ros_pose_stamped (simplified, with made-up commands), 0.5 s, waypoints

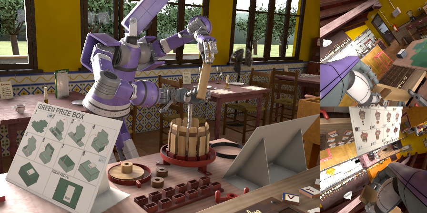R 586 -173 384, 71 -54 45, 69 68 -26, 30, tips 15 23 124, 24 68 125, 7 68 125, -10 37 60. L 581 -121 509, 33 -22 -92, -68 62 -39, 18, tips 15 -31 124, 24 -64 125, 6 -63 125, -10 -40 66. Base. Camera 1192 -1328 616, -56 80 -22, 82 58 3
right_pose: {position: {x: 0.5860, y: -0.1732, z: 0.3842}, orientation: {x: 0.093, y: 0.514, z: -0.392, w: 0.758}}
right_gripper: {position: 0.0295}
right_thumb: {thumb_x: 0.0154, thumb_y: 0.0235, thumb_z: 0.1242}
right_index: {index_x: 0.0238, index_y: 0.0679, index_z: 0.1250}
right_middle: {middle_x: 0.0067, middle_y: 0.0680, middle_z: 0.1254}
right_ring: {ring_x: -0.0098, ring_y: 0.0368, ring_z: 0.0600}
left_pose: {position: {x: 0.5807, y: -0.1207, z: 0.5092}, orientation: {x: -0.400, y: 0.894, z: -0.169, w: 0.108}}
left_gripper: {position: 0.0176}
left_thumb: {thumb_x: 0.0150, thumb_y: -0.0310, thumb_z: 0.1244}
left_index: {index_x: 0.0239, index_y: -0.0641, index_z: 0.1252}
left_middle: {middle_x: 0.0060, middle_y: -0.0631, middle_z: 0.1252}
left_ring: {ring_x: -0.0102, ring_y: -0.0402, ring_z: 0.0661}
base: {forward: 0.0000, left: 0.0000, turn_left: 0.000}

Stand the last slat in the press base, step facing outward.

right_pose: {position: {x: 0.5858, y: -0.1731, z: 0.3836}, orientation: {x: 0.093, y: 0.514, z: -0.391, w: 0.757}}
right_gripper: {position: 0.0143}
right_thumb: {thumb_x: 0.0157, thumb_y: 0.0386, thumb_z: 0.1210}
right_index: {index_x: 0.0226, index_y: 0.0607, index_z: 0.1233}
right_middle: {middle_x: 0.0059, middle_y: 0.0587, middle_z: 0.1223}
right_ring: {ring_x: -0.0098, ring_y: 0.0367, ring_z: 0.0599}
left_pose: {position: {x: 0.5821, y: -0.1249, z: 0.4987}, orientation: {x: -0.401, y: 0.894, z: -0.169, w: 0.108}}
left_gripper: {position: 0.0014}
left_thumb: {thumb_x: 0.0152, thumb_y: -0.0390, thumb_z: 0.1245}
left_index: {index_x: 0.0239, index_y: -0.0553, index_z: 0.1252}
left_middle: {middle_x: 0.0060, middle_y: -0.0534, middle_z: 0.1253}
left_ring: {ring_x: -0.0103, ring_y: -0.0403, ring_z: 0.0662}
